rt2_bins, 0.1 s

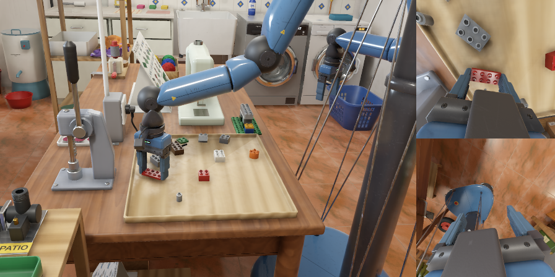R 253 -222 882, 0 0 -100, 0 -100 0, 94. L 331 570 786, 0 0 -100, -93 -37 0, 63. Base. Camera -458 1115 1353, 65 -63 -43, -68 -73 4

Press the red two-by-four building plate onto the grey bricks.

0 128 128 128 128 128 128 0 130 118 139 128 128 132 115 128 128 128
